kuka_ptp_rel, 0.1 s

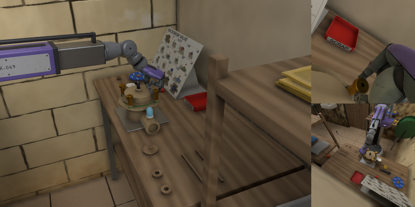R joints 5 85 148 -17 -52 30, 779 -88 146, 0 1 -100, 88 -47 -1, 3, tips 10 30 121, 17 63 122, 7 32 76, -8 28 69, -16 31 59. Torso joints 702. Base. Camera 180 -1006 694, 47 73 -49, 83 -56 -4

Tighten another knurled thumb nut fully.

PTP_REL {A1 -0.91, A2 0.05, A3 5.5, A4 -3.38, A5 -2.92, A6 6.96}
GRIP(0.0)
SET_thumb({thumb_x 1.1, thumb_y 0.8, thumb_z 0.0})
SET_middle({middle_x 0.1, middle_y -0.4, middle_z -1.2})
SET_ring({ring_x 0.0, ring_y 0.7, ring_z -1.1})
SET_little({little_x -0.4, little_y -0.3, little_z -1.6})
